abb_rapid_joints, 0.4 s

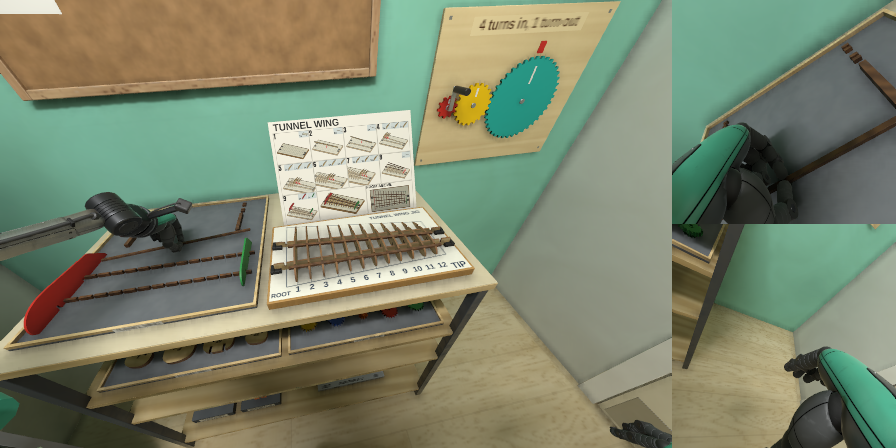R joints 85 111 -126 122 -163 17 -118, 301 -432 711, 0 0 -100, 100 0 0, 96, tips 15 -12 123, 21 106 124, 4 106 125, -13 107 122, -28 104 102. L joints 86 98 -92 104 52 -51 61, 463 567 866, 4 3 -100, -79 -61 -5, 0, tips 18 -37 106, 19 -54 108, 7 -44 68, -10 -40 60, -21 -39 55. Torso joints 220. Base. Head 15 30. Camera 155 25 1281, 74 23 -63, 26 -96 -4
T_ROB_R: MoveAbsJ [84.9,111.0,-125.9,122.3,-163.4,16.9,-118.2], vmax, fine, tool0;
T_ROB_R: g_MoveTo 96.0;
T_ROB_R: Set_thumb [15.0,-12.1,123.0];
T_ROB_R: Set_index [21.1,105.7,124.2];
T_ROB_R: Set_middle [4.0,106.3,125.3];
T_ROB_R: Set_ring [-12.5,106.7,121.6];
T_ROB_R: Set_little [-28.1,104.4,102.2];
T_ROB_L: MoveAbsJ [86.0,97.8,-91.5,104.1,52.5,-50.6,61.3], vmax, fine, tool0;
T_ROB_L: g_MoveTo 0.0;
T_ROB_L: Set_thumb [17.6,-36.7,105.6];
T_ROB_L: Set_index [18.9,-53.9,107.8];
T_ROB_L: Set_middle [6.6,-43.6,67.9];
T_ROB_L: Set_ring [-9.9,-40.0,60.2];
T_ROB_L: Set_little [-21.2,-39.4,54.6];
Set_torso [219.7];
Set_base [0.0,0.0,0.0];
Set_head [15.5,30.4];

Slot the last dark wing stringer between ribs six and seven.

T_ROB_R: MoveAbsJ [84.9,110.9,-125.9,122.3,-163.3,16.9,-118.2], vmax, fine, tool0;
T_ROB_R: Set_thumb [14.9,-12.0,123.1];
T_ROB_R: Set_index [21.1,105.6,124.3];
T_ROB_R: Set_ring [-12.6,106.7,121.6];
T_ROB_L: MoveAbsJ [90.4,99.2,-80.9,106.2,61.3,-63.3,51.6], vmax, fine, tool0;
T_ROB_L: Set_thumb [18.5,-39.7,104.5];
T_ROB_L: Set_index [19.5,-50.0,105.6];
T_ROB_L: Set_middle [6.7,-44.6,65.0];
T_ROB_L: Set_ring [-10.0,-40.2,58.5];
T_ROB_L: Set_little [-21.3,-40.6,52.8];
Set_base [0.0,0.1,0.0];
